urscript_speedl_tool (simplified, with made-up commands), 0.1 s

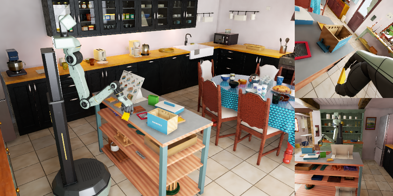R -181 874 1755, -10 99 3, 86 10 -51, 36, tips 21 18 149, 20 93 150, 8 54 76, -14 51 68. Base. Camera 1007, 0 39 92, 100 1 0

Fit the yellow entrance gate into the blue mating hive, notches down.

speedl(in_tool([0.000, 0.000, 0.000, 0.00, 0.00, 0.00]), a=5)
rq_move(209)
set_thumb([0.000, 0.000, 0.000])
set_index([0.000, 0.000, 0.000])
set_middle([0.000, 0.000, 0.000])
set_ring([0.000, 0.000, 0.000])
set_base([0.019, 0.000, 0.43])
